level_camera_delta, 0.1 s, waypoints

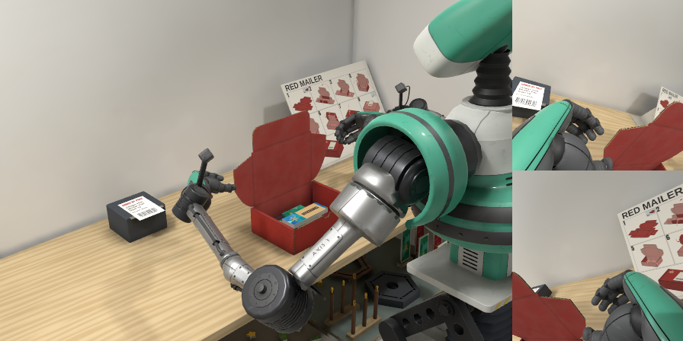R 233 642 1593, -75 43 -49, -57 -6 82, 32, tips 15 24 125, 21 71 125, 4 70 125, -12 71 121, -28 73 109. L -96 637 1301, 65 39 65, 69 4 -72, 32, tips 15 -23 125, 21 -70 126, 4 -70 125, -12 -71 122, -27 -73 109. Base. Camera 1644, -1 42 91, 100 3 0

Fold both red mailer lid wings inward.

R478503509489508506501t500500500i500500500m500500500l500500500 L489508518500486492499t500500500i500501500m500501500r500499500l500500500 B500500500
